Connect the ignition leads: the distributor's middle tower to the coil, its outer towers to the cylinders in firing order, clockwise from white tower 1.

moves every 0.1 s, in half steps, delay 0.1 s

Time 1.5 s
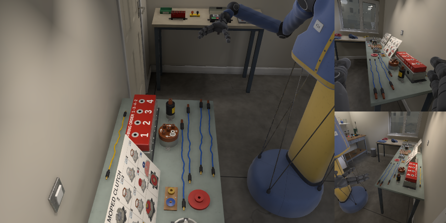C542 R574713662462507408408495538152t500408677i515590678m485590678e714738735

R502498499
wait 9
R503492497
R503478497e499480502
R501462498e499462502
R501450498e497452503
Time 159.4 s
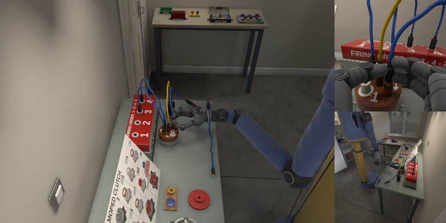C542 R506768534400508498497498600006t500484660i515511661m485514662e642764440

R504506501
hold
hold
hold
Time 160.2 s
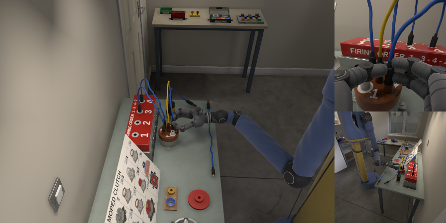C542 R507771534400508498497498600006t500484660i515511661m485514662e642764440

R502522501t500525482m500478485
R502526501
hold
R502526501
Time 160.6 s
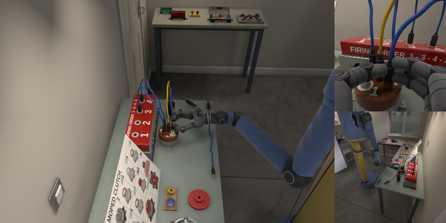C542 R507772534400507498497498600006t500484659i515511661m485514662e642764440

hold
hold
R502518501
R502508501
R502498501
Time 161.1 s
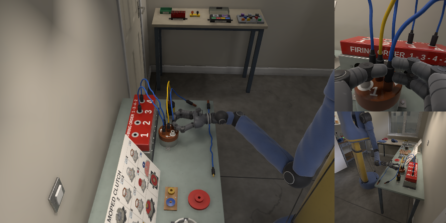C542 R507772534400508498498498600006t500484659i515511661m485514662e642764440

R502492501
R502490501
hold
hold
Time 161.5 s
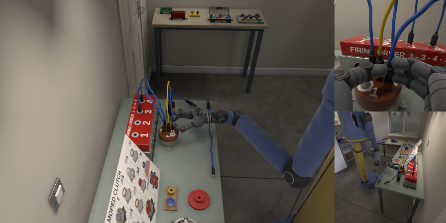C542 R506771534400509498497499600006t500484659i515511661m485514662e642764440

R502494501t500522484i500482488m500480487
R506496502t500514491i500490493m500488492
R518492501t500496499i500508498m500505497
R535488501t500489499i500515499m500512498e511500497
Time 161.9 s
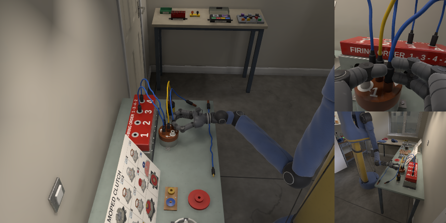C542 R507771534400508498497498600007t500483660i515512661m485514662e643764440

R555484504501502498500t500487499i500516499m500514498
R563488513504504493500t500490500i500511501m500510500
R546488543517512474500t500497500i500504500m500504500
R523488575526522455500i500500501m500500501e495500509
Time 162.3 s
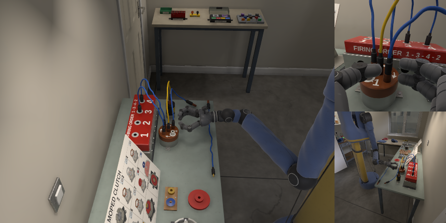C542 R518769536401514501500495600032t500472658i515526660m485527659e650765438

R514488593527530447500e468498504
R516490595521534446500e454496500
R528490595515534446500e455498513
R541492594508532446500
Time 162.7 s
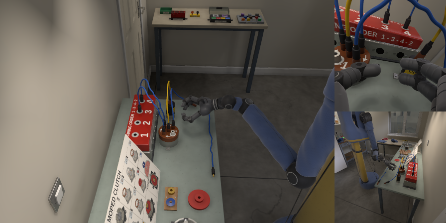C542 R522768557416548526516475595032t500472658i515526660m485526660e643764441

R552500591501526451500
R558508592493518457500
R550516590488508466500
R534522582489498472500e392476570
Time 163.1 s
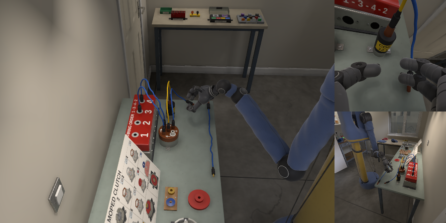C542 R534770578442573536520470593031t500472658i515526660m485526660e631763455

R524526573487492478500e377464566
R515526560484490483500e358450551
R506526547484488490500e363442540
R498526537485486494500e395448544
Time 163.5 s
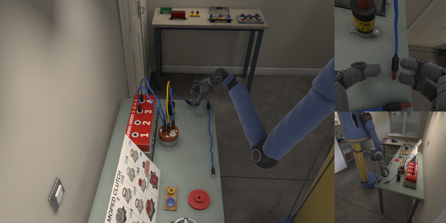C542 R539778592450583524510478597031t500472658i515526660m485526660e599752463

R495522528486488496500e433460548
R495514517490492497500e468476541
Re500496525
R502496501499498498500
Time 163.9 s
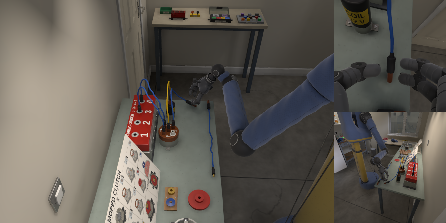C542 R538783597450586513502486599031t500472658i515526660m485526660e586744470

hold
R501496498500500500500
R498506501500502500500
R492522508501504498500
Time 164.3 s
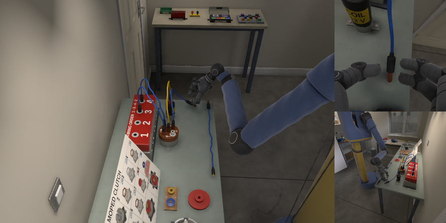C542 R537783597451586513502486599031t500472658i515526660m485526660e587745470

R487532509
R488532507
R488526505500500500500
R491520502
